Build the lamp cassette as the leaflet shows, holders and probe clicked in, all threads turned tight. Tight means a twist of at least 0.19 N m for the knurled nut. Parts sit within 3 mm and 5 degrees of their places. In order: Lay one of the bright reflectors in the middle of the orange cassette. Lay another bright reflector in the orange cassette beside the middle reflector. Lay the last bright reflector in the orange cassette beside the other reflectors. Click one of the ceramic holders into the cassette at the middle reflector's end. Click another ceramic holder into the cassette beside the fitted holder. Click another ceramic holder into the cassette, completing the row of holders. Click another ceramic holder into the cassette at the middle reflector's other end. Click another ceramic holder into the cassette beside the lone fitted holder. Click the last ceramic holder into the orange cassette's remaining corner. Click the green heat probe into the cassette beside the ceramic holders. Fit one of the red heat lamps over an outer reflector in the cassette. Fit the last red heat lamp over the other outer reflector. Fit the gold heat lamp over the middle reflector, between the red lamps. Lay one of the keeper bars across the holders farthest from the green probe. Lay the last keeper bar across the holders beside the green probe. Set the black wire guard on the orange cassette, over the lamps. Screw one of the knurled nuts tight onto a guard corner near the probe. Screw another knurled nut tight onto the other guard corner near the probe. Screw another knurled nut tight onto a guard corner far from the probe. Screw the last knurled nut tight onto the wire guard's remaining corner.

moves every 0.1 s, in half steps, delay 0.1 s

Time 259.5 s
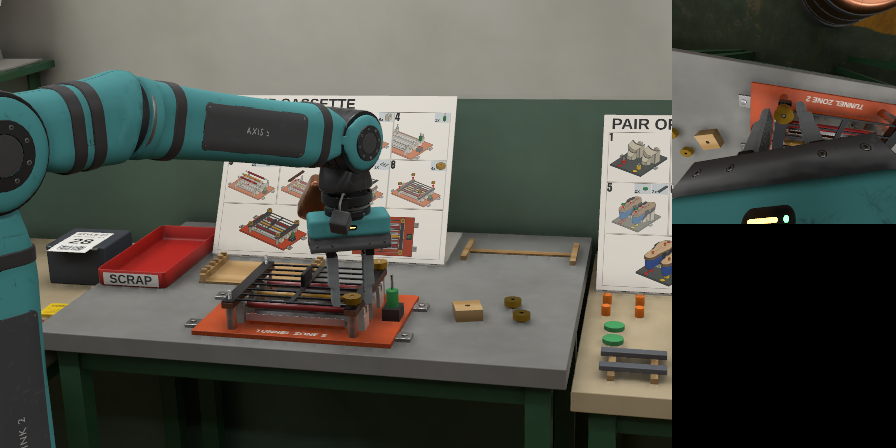C516 R498635610501600500405501468034

R499498497500350500500
R499498497497350501500
R499498497497350501500
R498498499498350499500
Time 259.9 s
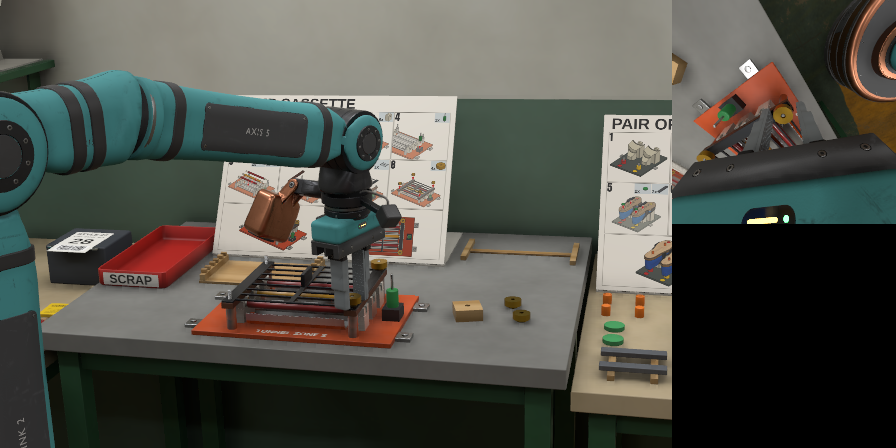C516 R498635610500600500459500409034

R498498499500358500500
R498498499500396500500
hold
hold
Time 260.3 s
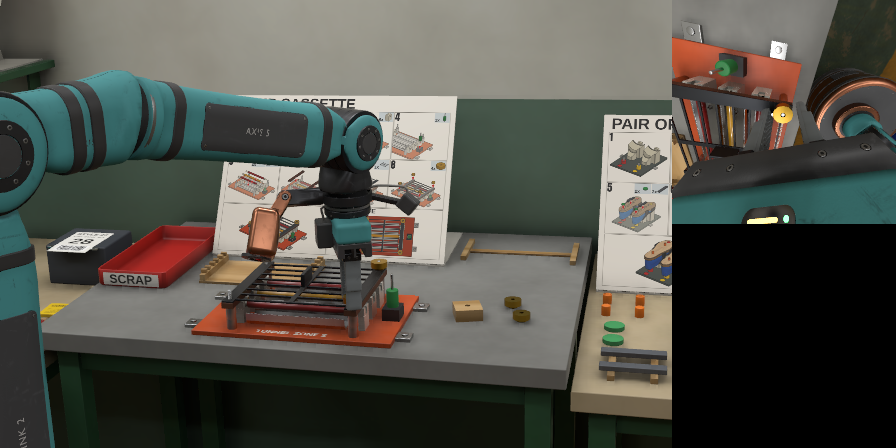C516 R498635610500600500522500402034

hold
hold
hold
R498498499500500500466
hold
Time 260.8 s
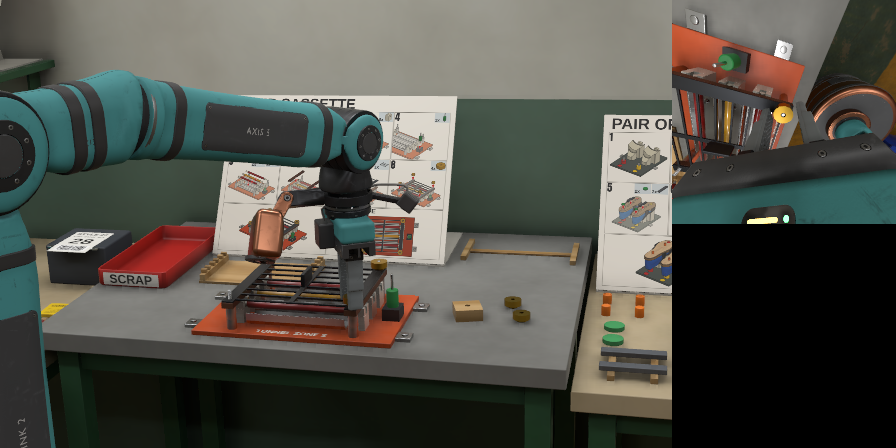C516 R498635610500600500524500403034

hold
hold
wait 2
R499498497500544500500
R499498497500586500500
